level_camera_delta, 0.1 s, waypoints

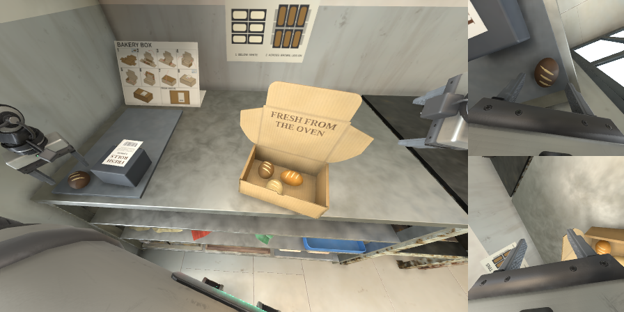R 384 205 275, 26 70 66, -25 71 -66, 80. L -523 407 292, -7 100 5, -64 0 -77, 80. Base. Head 19 49. Camera 479, 0 75 66, 100 0 0

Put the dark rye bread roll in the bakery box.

R500500500 L495538502500500500500 B500500500 E496497
